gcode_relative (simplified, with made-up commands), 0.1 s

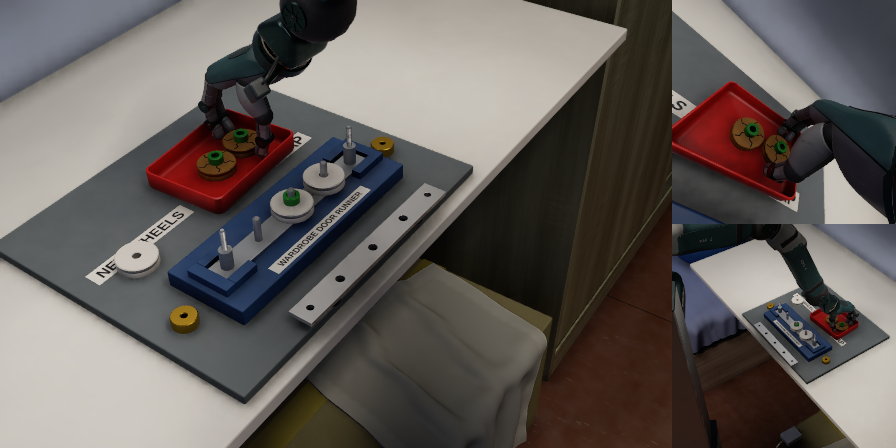R 309 -586 32, 2 -3 -100, 37 -93 4, 48, tips 15 15 124, 24 78 125, 7 78 125. Base. Camera 600 249 639, -34 -68 -65, -88 47 -3

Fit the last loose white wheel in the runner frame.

G91 G1 X2.4 Y2.2 Z10.9 A0.0 B0.0 C0.2 S49.1
M100 (thumb) -0.2 -1.8 0.0
M100 (index) 0.1 2.0 0.1
M100 (middle) 0.0 2.6 0.0
